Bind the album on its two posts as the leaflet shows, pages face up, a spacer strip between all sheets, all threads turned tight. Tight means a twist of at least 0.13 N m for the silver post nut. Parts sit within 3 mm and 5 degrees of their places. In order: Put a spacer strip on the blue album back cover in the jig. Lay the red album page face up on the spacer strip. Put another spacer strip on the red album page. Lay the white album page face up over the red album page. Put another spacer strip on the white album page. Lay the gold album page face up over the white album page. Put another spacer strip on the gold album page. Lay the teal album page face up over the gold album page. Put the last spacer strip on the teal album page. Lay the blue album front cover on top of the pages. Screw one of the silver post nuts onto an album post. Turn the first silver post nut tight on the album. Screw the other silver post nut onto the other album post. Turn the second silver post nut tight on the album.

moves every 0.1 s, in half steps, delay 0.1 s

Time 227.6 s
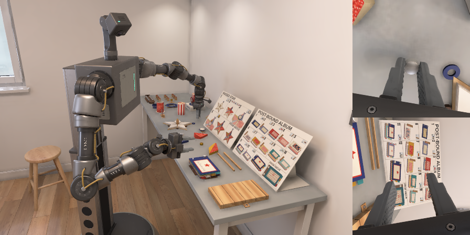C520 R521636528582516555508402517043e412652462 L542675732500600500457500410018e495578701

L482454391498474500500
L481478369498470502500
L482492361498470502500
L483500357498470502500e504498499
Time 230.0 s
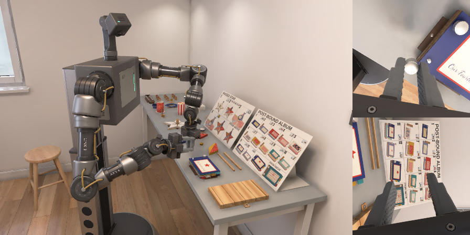C520 R521636528582516555508402517043e412652462 L519668571499600501567501426018e530572627

L493530446498484498500e491528447
L497522476498492498500
hold
hold
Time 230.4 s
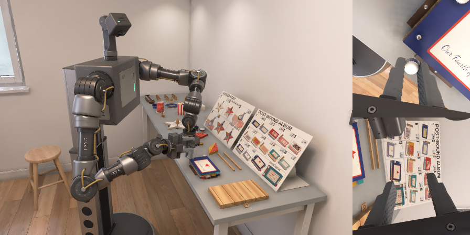C520 R521636528582516555508402517043e412652462 L517673561500600500574500433018e529577614

hold
hold
L510500508
L518502517
L528504527
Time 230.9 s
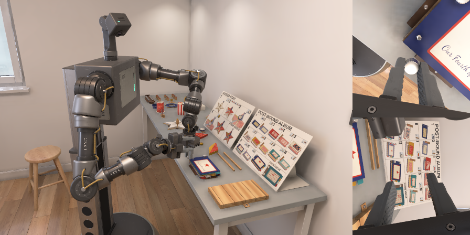C520 R521636528582516555508402517043e412652462 L518673561500600500574500432018e529577614

L531506532
L526508525
L515510513
L505510505
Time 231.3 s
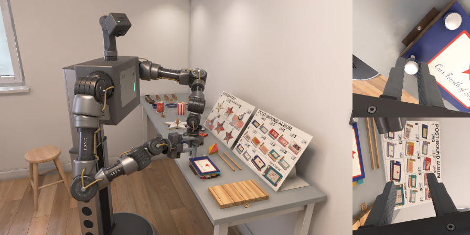C520 R521636528582516555508402517043e412652462 L523674566500600500574500433018e529577620

L500508502
L500508500
L500506500
hold
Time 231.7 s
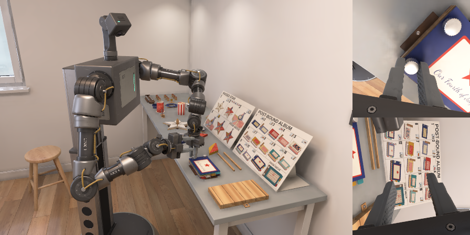C520 R521636528582516555508402517043e412652462 L524676567500600500574500432018e529578620

L500502502
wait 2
L500502502500500500506
hold
L500502502502524500500
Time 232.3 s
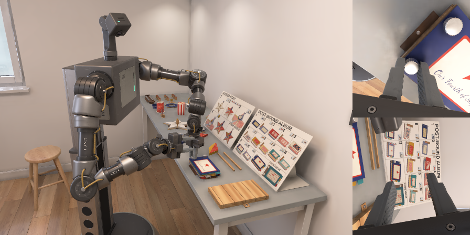C520 R521636528582516555508402517043e412652462 L524676567500600500574500432018e529579620

L500502502502566500500
L500502502500600500500
L500502502500616500500e502472489
L502502500500618500500
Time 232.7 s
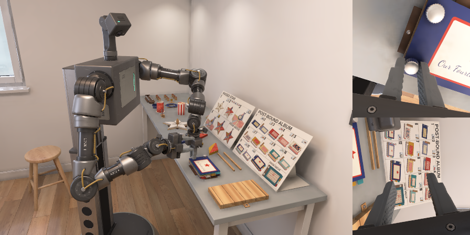C520 R520636528582516555507402517043e412652462 L524676567500600500536500407019e529577619

L502500500500620500500
L502500500500618500500e500468480
L502500500500620500500
L502500500500618500500e499482486
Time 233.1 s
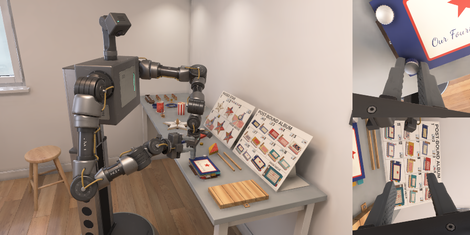C520 R521636528582516555508402517043e412652462 L524676567500600500457500410019e530571616

L502500498500618500500e499496496
L500500498498616500500
L500500500498618500500e500500502
L500500500500618500500
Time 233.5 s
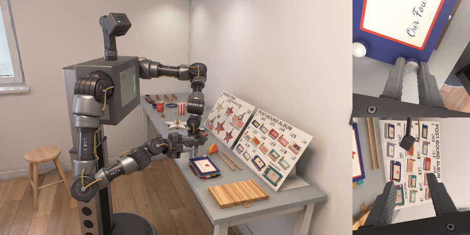C520 R521636528582516555508402517043e412652462 L524676567500600500405500468019e529568614

L500500500500618500500e500502500
L500500500500618502500e499496496
L500500500500620502500e500508502
L498500500500618500500
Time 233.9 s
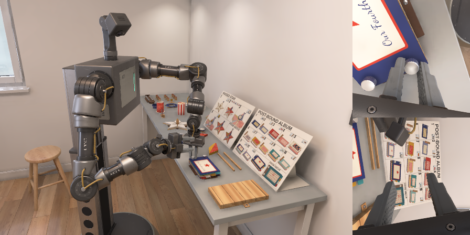C520 R521636528582516555508402517043e412652462 L524676567500600500411500546019e529568614

L498500500500618500500
L498500500500618502500
L500500500500620502500
L500500500500594500500
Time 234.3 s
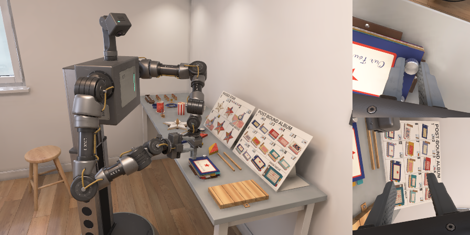C520 R521636528582516555508402517043e413652462 L524676567500600500472500596019e529565612

L500500500500550500500
L498500500500516500500
hold
hold
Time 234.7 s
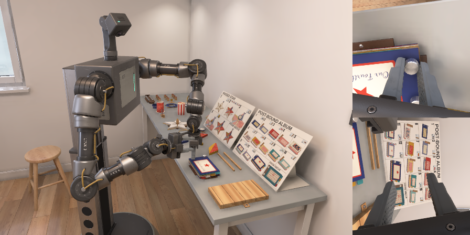C520 R521636528582516555508402517043e413652462 L524676567500600500504500600019e529563610

L500500502500500500510
L500500502500500500509
hold
L500500500
L500500500500476500500
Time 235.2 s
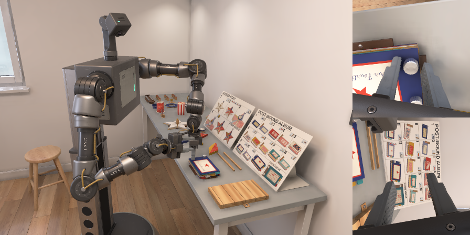C520 R521636528582516555508402517043e413652462 L524676567500600500504500600028e529563610

L500500498500434500500
L500500500500400500500
L500500500500386500500
L500500502500386500500
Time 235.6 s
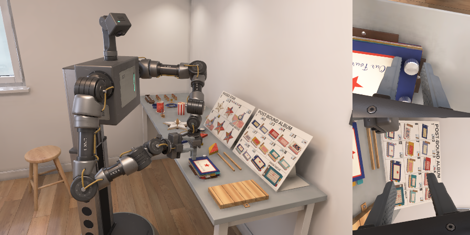C520 R521636528582516555508402517043e413652462 L524676567500600500467500594028e529566612

L500500500500384500500
L500500500502384500500
L500500500502382500500
L498500500500384498500e500520510
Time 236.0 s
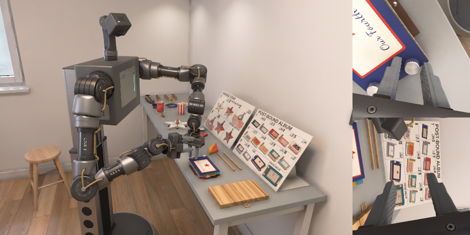C520 R521636528582516555508402517043e413652462 L524676567500600500410500543028e530571616

L500500502500384498500
L500500500500384500500
L500500500500382500500
L500500500500384500500
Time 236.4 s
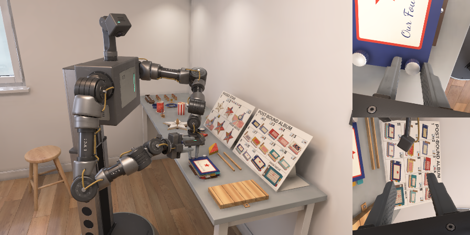C520 R521636528582516555508402517043e413653462 L524676567500600500406500466028e530576619

L500500500502384500500
L500500500502384500500
L498500500500384500500e497516505
L500500500500384498500e500498500
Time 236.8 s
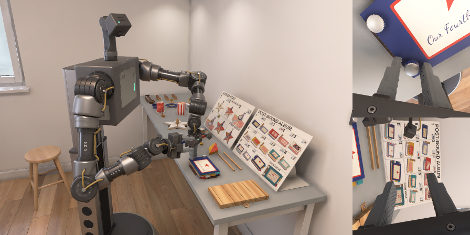C520 R521636528582516555508402517043e413652462 L524676567500600501457500410028e529581621

L500500500500382500500
L498500500500384500500e500500500
L500500500500384500500e500500500
L500500500500384500500e501494494
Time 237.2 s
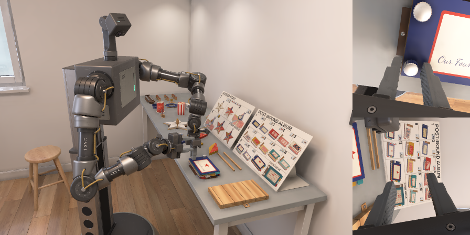C520 R521636528582516555508402517043e413652462 L524676567500600500535500406028e529582622

L500500500500382500500e500500498
L500498500500382500500
L500500500500384500500e500500498
L498502500500384500500e501496496
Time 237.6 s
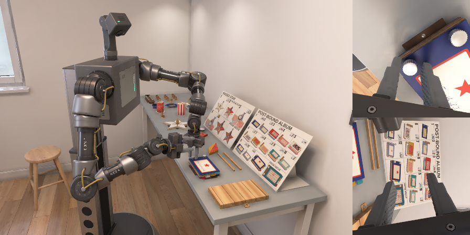C520 R521636528582516555507402517043e412652463 L524676567500600500591500459028e529582622

L500500500500384500500e501494496
L498500500500384500500e500500500
L500498500500382500500
L500500500500384500500
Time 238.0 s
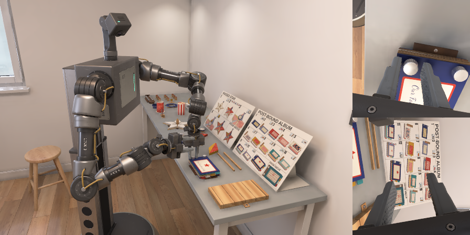C520 R521636528582516555507402517043e412652462 L524676567500600500593500536028e529582621

L500500500500384500500e500502500
L500500500500408500500
L500498500500448500500
hold
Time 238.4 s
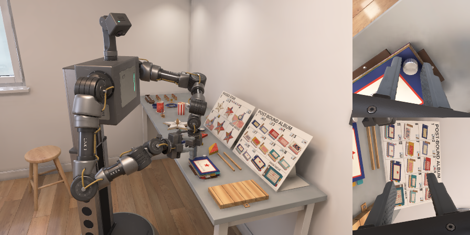C520 R521636528582516555508402517043e413652462 L524676567500600500544500590028e529583622

hold
hold
L500500500500502500489
L500500500
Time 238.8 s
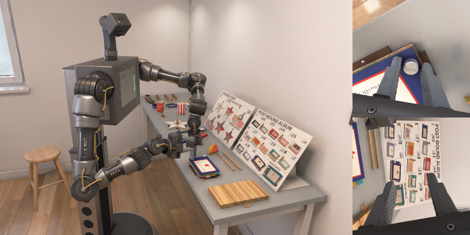C520 R521636528582516555508402517043e413652462 L524676567500600500537500593028e529583622

hold
hold
L500500502500522500496e502490498
L500500500500564500500
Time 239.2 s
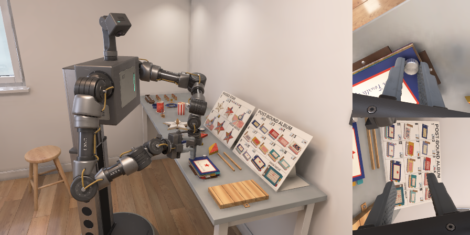C520 R521636528582516555508402517043e413652462 L524676567500600500538500592019e529583622

L500500500500600500500
L500500502500616500500e503472487
L500500502500618500500
L500500502500616500500
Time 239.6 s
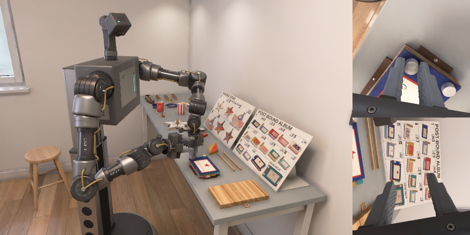C520 R521636528582516555508402517043e412652462 L524676567500600500582500558019e529579620

L500500502502616500500e501474485
L502500502500616500500
L500500500500616500500e501472484
L500500500500616500500
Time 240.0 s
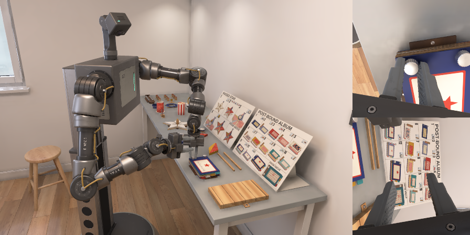C520 R521636528582516555507402517043e412652463 L524676567500600500598500482019e530574618

L500500500500616500500e499468478
L500500500500618500500
L500500500500616500500e499488494
L500500500500616500500
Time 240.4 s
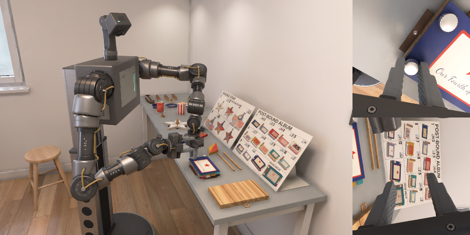C520 R521636528582516555508402517043e412652463 L524676567500600500557500418019e529568614

L500500502500616500500e500506502
L500500502500616500500
L500500500500618500500e500506502
L500500500500618500500
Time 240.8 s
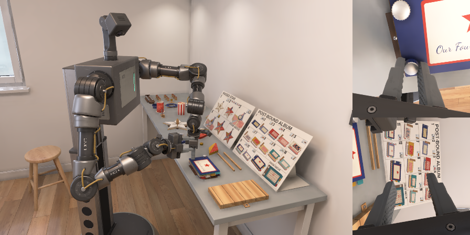C520 R521636528582516555508402517043e412652463 L524677567500600501482501402019e529568614

L500498500498616500500e501502504
L500498500498618500500e500496502
L500500500500616500500e500502500
L500500500500616500500e500500498
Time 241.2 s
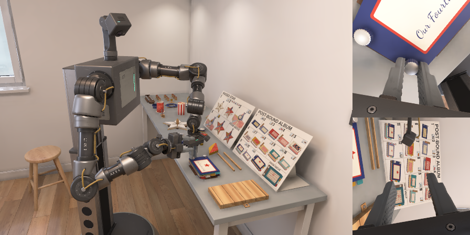C520 R521636528582516555508402517043e413652462 L524676567500600500417500445019e529568614

L500498500500616502500e500502500
L500498500500616502500e500500500
L500500500500618500500e500502500
L500500500500616500500e499502504
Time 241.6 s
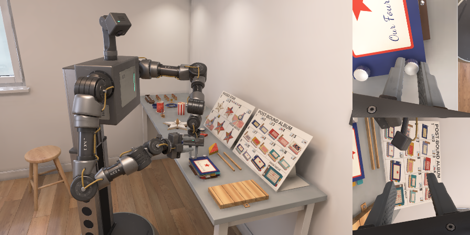C520 R521636528582516555508402517043e412652463 L524676567500600500402500520019e529568614

L500498500500616500500
L500498500500616502500
L498500500500616500500
L498498500500618500500
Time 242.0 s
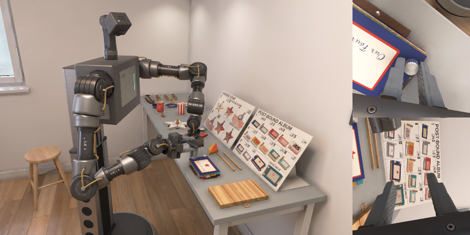C520 R521636528582516555508402517043e412652463 L524677567500600500445500583019e529567613

L500498500500594500500
L500498500500552502500
hold
L500500500500502500500
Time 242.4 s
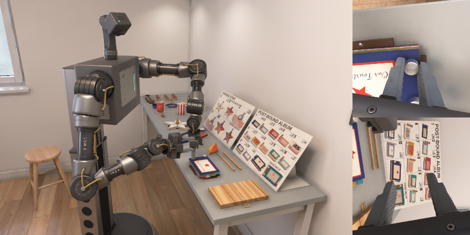C520 R521636528582516555508402517043e412652463 L524676567500600500503500600019e529563610

hold
hold
L498498500500500500510
L498498500500500500509
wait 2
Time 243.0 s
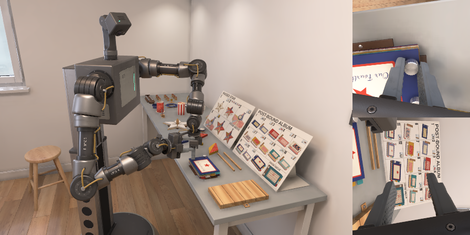C520 R521636528582516555508402517043e412652463 L524677567500600500504500600019e529563610

L500500500500492500500
L500500500500456500500
L500500500500416500500
L500500500500390500500
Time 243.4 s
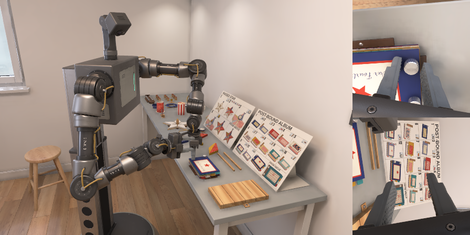C520 R521636528582516555508402517043e412652463 L524676567500600500494500600028e529564611

L502500500500384500500
L500500500500382500500e502522518
Re504504497 L500500500500384500500
L500500500500382500500
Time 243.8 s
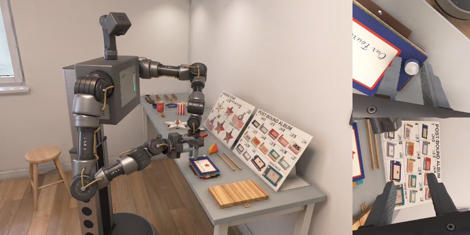C520 R521636528582516555508402517043e412652463 L524676567500600500427500568028e529569615

L500500502502384500500
L500500500502384500500
L498502500500384500500
L498500500500382498500
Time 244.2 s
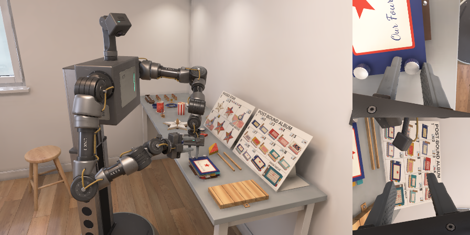C520 R521636528582516555508402517043e413652462 L524676567499600500400499496028e530574618

L500500502500384498500e498522511
L500500500502384500500
L500500500500382500500
L500500500500382500500
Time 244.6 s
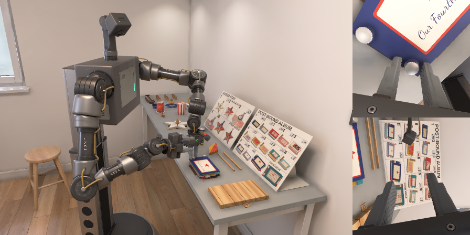C520 R521636528582516555508402517043e412652462 L524676567500600500433500426028e529579620

L500500500500384500500e499510504
L500500500500384500500e500500498
L500500500502384500500
L498500500500384500500e500500500
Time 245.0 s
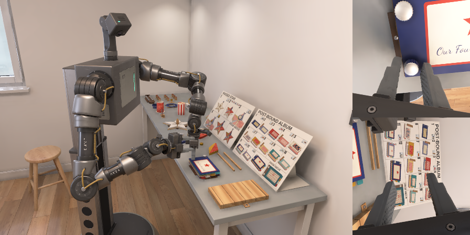C520 R521636528582516555508402517043e412652462 L524676567500600500506500400028e529582621

L498500500500384500500
L500498500500384500500e501494496
L500500500500382500500e501494496
L502500500502384500500
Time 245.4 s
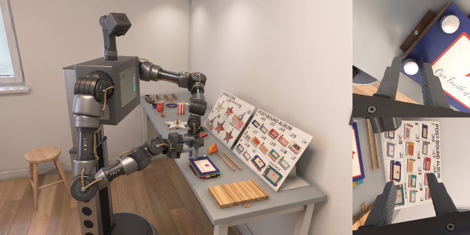C520 R521636528582516555508402517043e412652463 L524676567500600500575500434028e529583622

L500500500500384500500e500500500
L498500500500384500500e500500500
L500498500500382500500e501492496
L498500500500384500500e500500500
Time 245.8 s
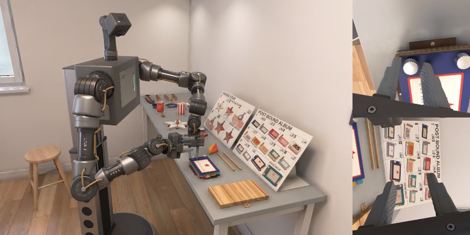C520 R521636528582516555508402517043e412652462 L524676567500600500600500507028e529582621

L500500500500382500500
L500500500500384500500e497518507
L500500500500392500500e500500500
L500500500500428500500
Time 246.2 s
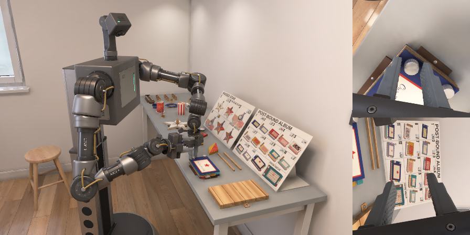C520 R521636528582516555508402517043e412652462 L524676567500600500565500576028e529584622

L500500500500468500500
hold
hold
L500500500500500500488
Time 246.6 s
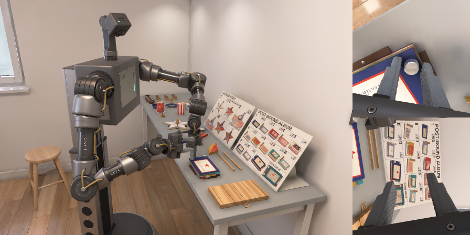C520 R521636528582516555508402517043e412652462 L524676567500600500538500593028e529583622

hold
hold
hold
L500500500500508500500
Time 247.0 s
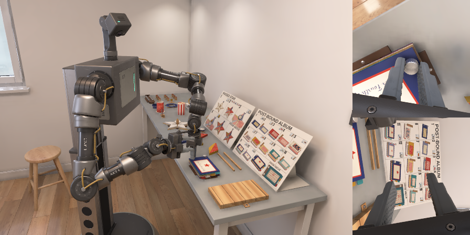C520 R521636528582516555508402517043e412652462 L524677567500600500538500593019e529583622

L500500500500544500496e503484493
L500500500500586500500
L500500500500612500500
L500498500500614500500
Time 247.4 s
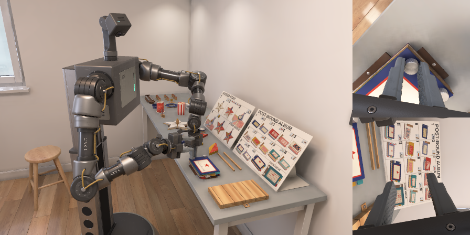C520 R521636528582516555508402517043e413652462 L524677567500600500569500572019e529580621

L500498500500614500500e503468485
L500498502500618500500
L500498502500618500500
L500498500500616500500
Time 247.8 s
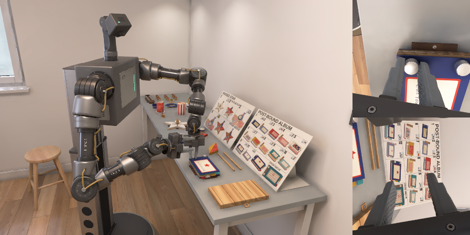C520 R521636528582516555508402517043e413653462 L524677567500600500600500502019e530575618

L500498500500616500500e500472480
L500498500500618500500
L500498500500616500500
L500500500500616500500e498486492
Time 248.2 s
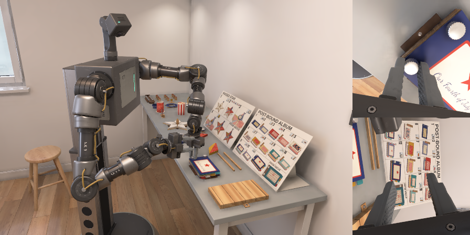C520 R521636528582516555508402517043e413653462 L524677567500600500572500430019e530570615

L500500500500616500500
L500500500500616500500e500500498
L500498500500616500500
Re504502497 L500498500500616500500e501504506
